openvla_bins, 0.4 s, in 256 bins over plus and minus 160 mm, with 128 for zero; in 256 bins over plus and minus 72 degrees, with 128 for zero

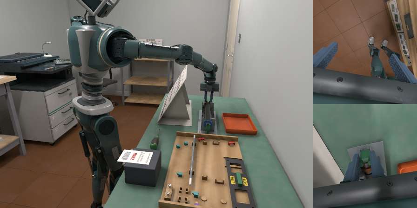R 326 -17 1358, 0 94 35, 98 7 -20, 21. L -265 -332 1632, 1 94 35, 62 27 -73, 110. Base. Camera 532, -1 -94 -35

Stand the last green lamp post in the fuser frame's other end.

127 134 128 128 128 128 1 128 128 128 128 128 128 255 128 128 128
